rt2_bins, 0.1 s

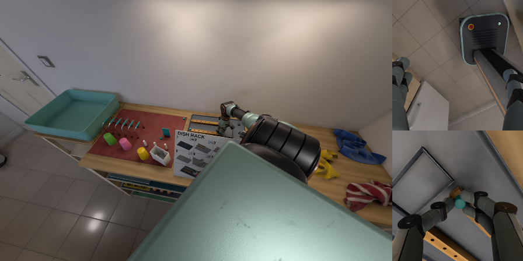R 343 -651 910, 0 0 -100, 15 99 0, 9, tips 0 -13 146, 12 12 146, -12 14 147. L 146 258 948, -5 -4 -100, -15 -99 4, 126, tips 0 75 145, 12 -74 147, -12 -74 147. Base. Head -50 51. Camera 100 -61 1681, 40 -48 -78, -77 -64 0

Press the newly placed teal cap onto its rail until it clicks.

0 128 128 128 128 128 128 255 128 128 128 128 128 128 128 128 128 128 128 128 128 128 128 0 128 128 128 128 128 128 128 128 128 128 128 128 128 128
